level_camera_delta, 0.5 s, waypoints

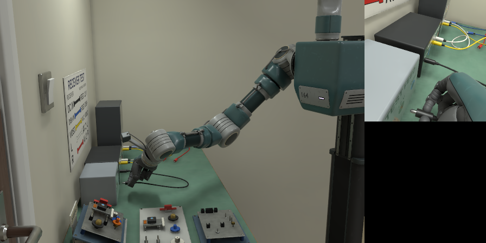R -181 454 1126, -45 89 -3, -10 -1 99, 0, tips 18 36 106, 19 55 108, 7 46 62, -10 43 55, -22 42 51. Base. Camera 495, 0 21 98, 100 1 0

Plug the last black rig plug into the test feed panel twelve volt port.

R493504499501504499500t502512493i503488492m500500501r500501500l501500500 B500500500
